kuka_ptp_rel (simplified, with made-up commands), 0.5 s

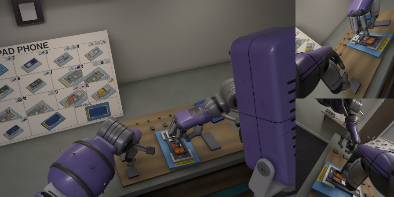R joints 130 45 -86 121 97 -39 -3, 457 40 53, 7 30 -95, 20 93 31, 0, tips 21 44 80, 17 48 125, 6 44 75, -10 40 67. L joints 143 73 -92 131 86 -63 28, 466 183 44, 0 0 -100, -83 55 0, 6, tips 17 -32 107, 18 -62 108, 6 -44 74, -10 -40 66. Torso joints 240. Base. Camera -103 397 761, 71 -32 -63, -41 -91 0

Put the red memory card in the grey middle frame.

R: PTP_REL {A1 -3.20, A2 1.35, A3 -0.43, A4 0.92, A5 -2.10, A6 3.49, A7 -1.39}
L: GRIP(6.1)
